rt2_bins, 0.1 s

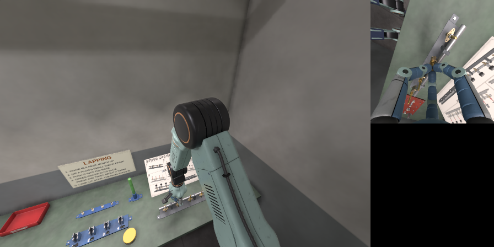R 362 -69 100, 0 0 -100, 95 -32 0, 4, tips 0 -10 146, 9 5 146, -9 5 146. Base. Camera 41 152 800, 67 -56 -49, -64 -77 0

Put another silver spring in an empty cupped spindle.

0 128 128 126 128 128 128 255 128 128 128 128 128 128 128 128 128 128 128 128
